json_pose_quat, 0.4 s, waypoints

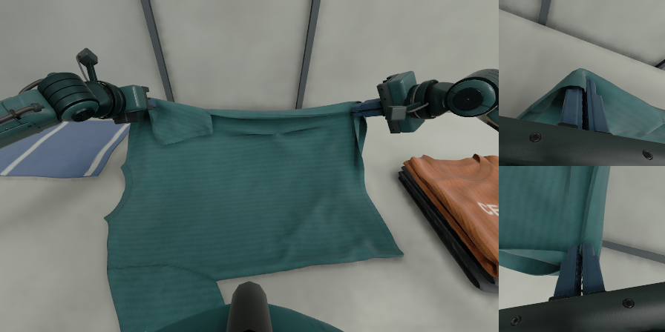R 596 -265 1021, 73 45 -52, 29 48 83, 4. L 628 253 1021, 87 -17 -47, -8 -98 20, 3. Base. Head 0 42. Camera 113 0 1271, 74 0 -67, 0 -100 0
{"right": {"position": [0.596, -0.265, 1.021], "rotation": [0.293, 0.325, 0.807, 0.396], "gripper": 0.004}, "left": {"position": [0.628, 0.253, 1.021], "rotation": [0.108, 0.857, 0.019, 0.503], "gripper": 0.003}, "base": [0.000, 0.000, 0.000], "head": [0.000, 0.731]}

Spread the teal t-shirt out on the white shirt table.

{"right": {"position": [0.626, -0.265, 0.991], "rotation": [0.285, 0.335, 0.802, 0.404]}, "left": {"position": [0.668, 0.253, 0.991], "rotation": [0.128, 0.859, 0.038, 0.495], "gripper": 0.005}, "head": [0.000, 0.729]}
